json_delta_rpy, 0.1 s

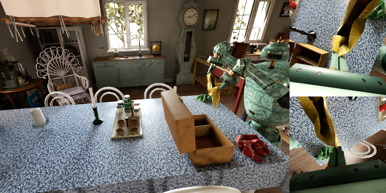R 538 -127 346, 30 -8 -95, 94 -17 31, 2. L 551 70 282, 31 -33 -89, -95 -15 -27, 2. Base. Camera 1156 922 683, -6 -90 -44, -100 9 -3

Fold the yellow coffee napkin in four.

{"right": {"position": {"x": -0.3, "y": 0.3, "z": -2.5}, "rotation": {"roll": 0.3, "pitch": 0.4, "yaw": 1.3}, "grip": 0.04}, "left": {"position": {"x": -2.0, "y": 2.8, "z": 4.6}, "rotation": {"roll": 2.2, "pitch": 0.2, "yaw": -0.1}, "grip": 0.00}}
